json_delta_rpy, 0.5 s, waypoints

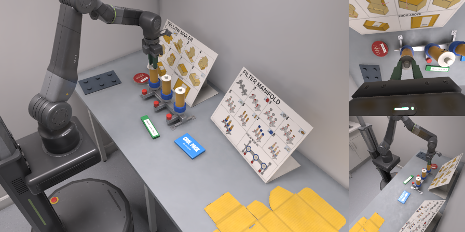R 591 112 202, 0 0 -100, 1 -100 0, 25. Base. Camera -38 -951 1087, 41 57 -71, 82 -58 0

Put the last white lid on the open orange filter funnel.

{"arm": {"position": {"x": 0.0, "y": 0.0, "z": 6.0}, "rotation": {"roll": 0.1, "pitch": 0.2, "yaw": -0.1}, "grip": 0.45}, "base": {"forward": -0.1, "left": -0.1, "turn_left": 0.0}}
